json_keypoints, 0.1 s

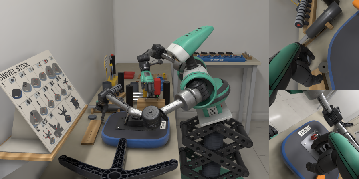R 376 45 196, -1 -2 -100, -26 97 -2, 41, tips 15 19 125, 24 74 125, 6 75 126, -10 40 66, -22 39 60. L 671 68 48, 22 -4 -97, -16 98 -7, 31, tips 15 -15 124, 15 -78 125, 6 -43 74, -10 -40 66, -22 -39 60. Base. Camera 292 1680 777, 10 -94 -32, -99 -10 -2
{"right": {"points": [376.5, 47.4, 316.3, 383.6, 15.7, 196.8, 367.9, 74.1, 195.7], "thumb": [14.8, 18.9, 124.6], "index": [23.8, 74.2, 125.2], "middle": [6.0, 74.7, 125.7], "ring": [-10.0, 39.8, 65.8], "little": [-21.6, 38.7, 60.0]}, "left": {"points": [644.3, 72.3, 164.7, 666.7, 92.9, 45.9, 674.7, 42.9, 49.5], "thumb": [14.7, -15.0, 124.4], "index": [14.8, -78.2, 125.2], "middle": [6.2, -43.4, 74.2], "ring": [-9.7, -40.0, 66.2], "little": [-21.5, -39.1, 59.7]}, "base": [0.0, 0.0, 0.000]}

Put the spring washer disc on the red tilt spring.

{"right": {"points": [376.5, 47.5, 316.2, 383.6, 15.8, 196.8, 368.0, 74.1, 195.7], "thumb": [14.9, 18.7, 124.6], "index": [23.8, 74.0, 125.2], "middle": [5.9, 74.8, 125.6], "ring": [-10.1, 40.3, 65.9], "little": [-21.3, 38.6, 60.0]}, "left": {"points": [644.6, 72.5, 162.6, 666.9, 93.0, 43.8, 674.9, 43.1, 47.5], "thumb": [14.7, -15.6, 124.3], "index": [14.8, -78.8, 125.2], "middle": [5.6, -43.4, 73.9], "ring": [-9.3, -40.0, 65.8], "little": [-21.2, -39.7, 59.5]}}
